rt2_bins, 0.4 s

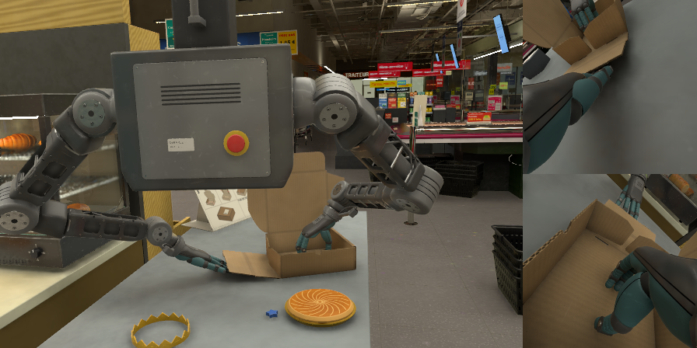R 449 -221 837, 0 1 -100, -21 98 1, 50, tips 14 12 124, 21 75 125, 4 79 125, -12 80 122. L 313 120 803, 4 -5 -100, -56 82 -7, 28, tips 56 -104 75, 26 -141 100, 4 -154 102, -17 -145 98. Base. Camera -883 -180 1344, 98 9 -17, 8 -100 -4

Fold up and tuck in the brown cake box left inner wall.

0 128 128 128 128 128 128 122 128 128 128 128 128 128 128 128 128 128 128 128 131 118 143 126 126 128 176 128 128 128 128 128 128 128 128 128 128 128 128 128 128 128
